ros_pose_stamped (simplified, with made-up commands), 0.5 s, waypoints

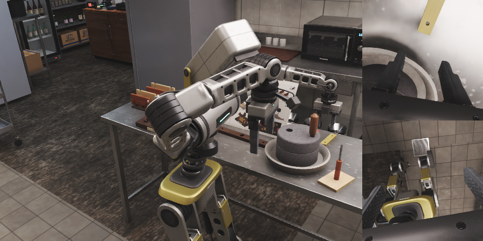R 303 -157 1261, 0 0 -100, 0 -100 0, 110. L 349 568 969, 0 0 -100, 100 -7 0, 48. Base. Camera 587 -989 1760, -49 75 -45, 85 53 -6
right_pose: {position: {x: 0.3026, y: -0.1574, z: 1.2607}, orientation: {x: 1.000, y: 0.000, z: 0.000, w: 0.000}}
right_gripper: {position: 0.1100}
left_pose: {position: {x: 0.3492, y: 0.5680, z: 0.9685}, orientation: {x: 0.731, y: 0.683, z: -0.001, w: 0.001}}
left_gripper: {position: 0.0478}
base: {forward: 0.0000, left: 0.0000, turn_left: 0.000}

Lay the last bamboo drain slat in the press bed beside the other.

right_pose: {position: {x: 0.3024, y: -0.1577, z: 1.2607}, orientation: {x: 1.000, y: 0.000, z: 0.000, w: 0.000}}
left_pose: {position: {x: 0.3591, y: 0.6315, z: 0.8783}, orientation: {x: 0.779, y: 0.627, z: 0.001, w: 0.001}}
base: {forward: -0.0001, left: 0.0000, turn_left: 0.000}
